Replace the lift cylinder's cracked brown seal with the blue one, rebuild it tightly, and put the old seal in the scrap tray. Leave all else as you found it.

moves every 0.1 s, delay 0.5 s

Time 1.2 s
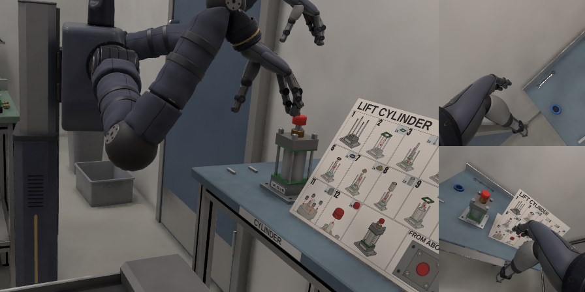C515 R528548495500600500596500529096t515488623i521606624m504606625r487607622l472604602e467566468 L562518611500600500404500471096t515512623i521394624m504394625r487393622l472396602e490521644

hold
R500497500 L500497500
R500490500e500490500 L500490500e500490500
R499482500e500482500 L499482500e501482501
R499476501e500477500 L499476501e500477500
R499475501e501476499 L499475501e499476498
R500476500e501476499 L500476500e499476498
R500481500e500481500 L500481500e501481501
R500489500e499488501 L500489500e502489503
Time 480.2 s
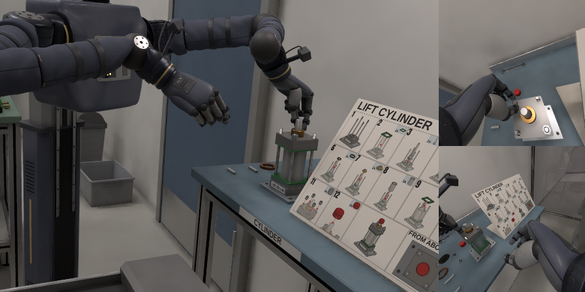C515 R505559512548571552573500432011t515528624i515565625m506543574r490540566l479539559e401539455 L558568554514598485426500433001t515465624i518443626m506456572r490460564l479461557e537513623

L501500500500554500500i503518493m500500497r500499497l500499498
L500500499499552500500e493506542
L500500499499547500500t502482494m500500497
L500500499499541500500m500500497r499499499l500499499
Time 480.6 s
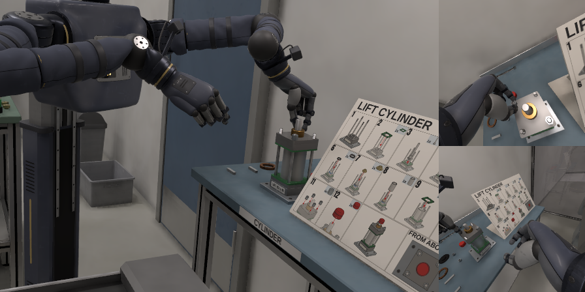C515 R505559512548571552573500432011t515528624i515565625m506543574r490540566l479539559e401539455 L559568553506598480405500468000t513465624i516443626m506456569r491460561l479461555e537513638

L500500499499538501500
L500500499499537501500
L500500499500537500500m500499499r500499499l500499499
L499500499500537499500e505521488
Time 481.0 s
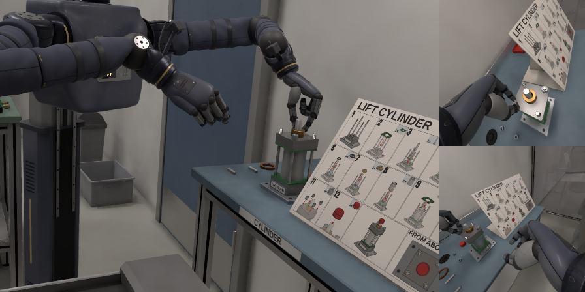C515 R505559512548571552573500432011t515528624i515565625m506543574r490540566l479539559e401539455 L559568553491598482411500545001t516465624i516443626m506456566r491459558l479460552e534516655

L499500499499528500500e505523487
L499500500499513501500
L499500500
hold
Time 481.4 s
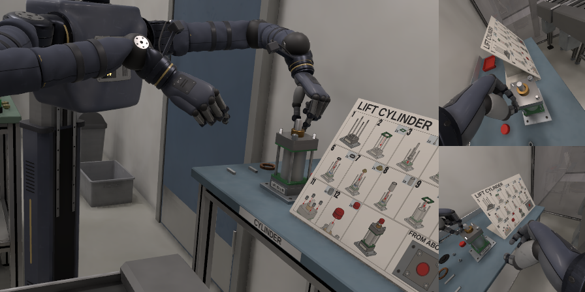C515 R505559512548571552573500432011t515528624i515565625m506543574r490540566l479539559e401539455 L558568553482598488443500582001t516465625i516443626m507456563r490459557l478459552e534519657

hold
hold
hold
hold
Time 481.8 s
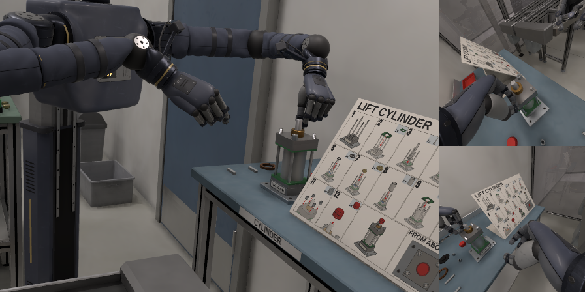C515 R505559512548571552573500432011t515528624i515565625m506543574r490540566l479539559e401539455 L558568553479598495479500598002t516465625i516443626m507455562r490458556l478458551e535526653

L499499501500488499500t501484494i503517493r500499500
L499498501500476500500t500493498i501508498
L499497501500468500500t501500500i500499500r500501500
L499496501501463500500t502502500i500498500r500501500
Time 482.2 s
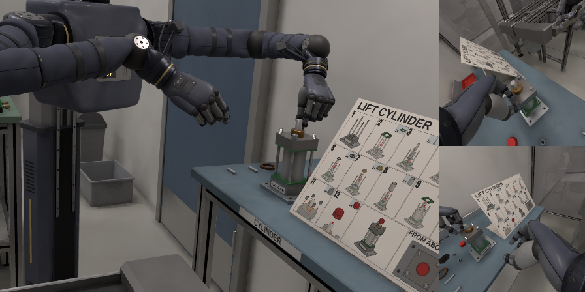C515 R505559512548571552573500432011t515528624i515565625m506543574r490540566l479539559e401539455 L558568553479598495479500598002t516465625i516443626m507455562r490458556l478458551e535526653

L499496501500459500500t502503500i500497499
L499498501500457500500t501504500i500497500
L499499501500456500500i499494500m500500502r500501502l500501501
L500499500500453500500t500502500i499495500m500502507r500501506l500502505
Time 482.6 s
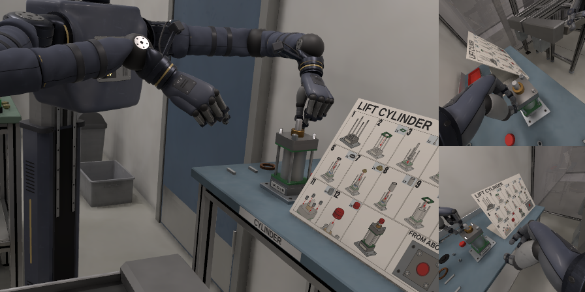C515 R505559512548571552573500432011t515528624i515565625m506543574r490540566l479539559e401539455 L558568553481598491457500590002t514466624i516442626m507455562r490457556l478458551e534524657

L499501500501451500500i499498500m500501505l500501504
L499502499501450500500m500501507l501502504
L499502499501449500500m500500505r500500502l501501504e504496449
L498504499501449501500i500501499m500500505r500500502l501501504e500492447
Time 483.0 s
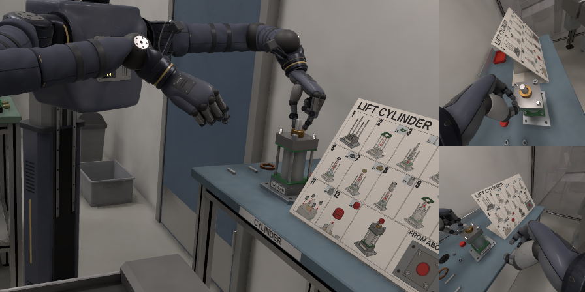C515 R505559512548571552573500432011t515528624i515565625m506543574r490540566l479539559e401539455 L558567554489598482413500549008t516469625i516438626m507455562r490458556l478458551e535520654

L498504499501456501500i500501499r500500502e496485453
L498502500501475500500m499500502r500500502e495485471
L499500501501491500500r500500502
hold
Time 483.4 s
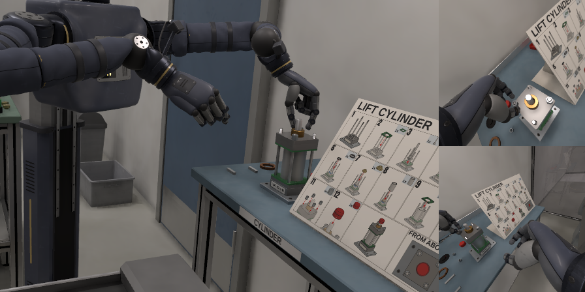C515 R505559512548571552573500432011t515528624i515565625m506543574r490540566l479539559e401539455 L558567553503598479401500487010t516470625i515435626m507456569r490459562l478460555e537519642

hold
L500500499
Lt499498500i500501500
Lt499495500i500504500
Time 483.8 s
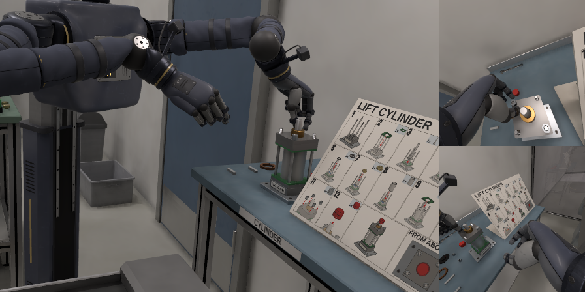C515 R505559512548571552573500432011t515528624i515565625m506543574r490540566l479539559e401539455 L558568553514598484425500434009t516470625i515436625m507456573r490459564l479461559e537514624

Lt500495500
L500500501t500495500i500505500
Lt500495500i501505500
Lt500497499i500502499
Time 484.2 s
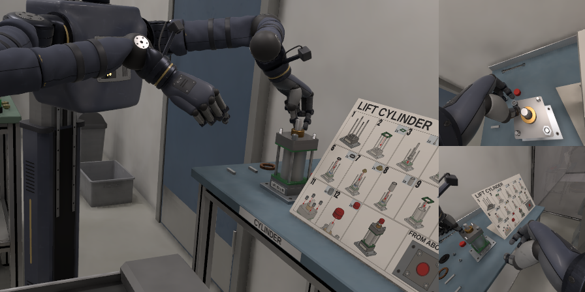C515 R505559512548571552573500432011t515528624i515565625m506543574r490540566l479539559e401539455 L558568554514598484426500433009t516470625i515436625m506457574r490459566l479461559e537513623

Lt501491497i502508497m500500498r500500499l500499499
Lt501485494i502514494m500500497r500500497l500500497
L500500500500501500500t502483494i503516494l501500497
L500500501500514500500m500500497r500500497l501500497
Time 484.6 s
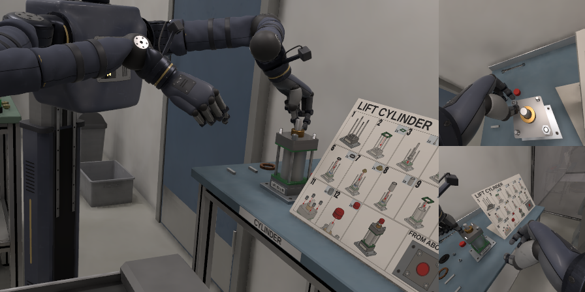C515 R505559512548571552573500432011t515528624i515565625m506543574r490540566l479539559e401539455 L558568553514598484426500433003t515466625i515439626m506457574r490459566l479461559e537513623

L501500501500533500500t501484494m500500497r500500497l501499497
L501500502500547500500m500500497
L501500503500554500500m500500497r500500497l500500498e499505556
L502500502499555500500m500500497l500500498
L502500502499553500500m500500497r499499497e493506547
